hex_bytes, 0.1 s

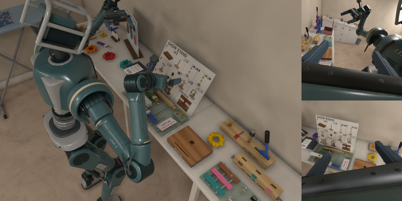R 55 669 760, 53 50 68, 84 -21 -50, 110. L -158 664 1156, 34 7 -94, -93 -10 -35, 110. Base. Camera 1932, 0 72 69, 100 1 0

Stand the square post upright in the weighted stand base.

7BE7838EA91A8158355927C571F77B8B97C1746000800800800
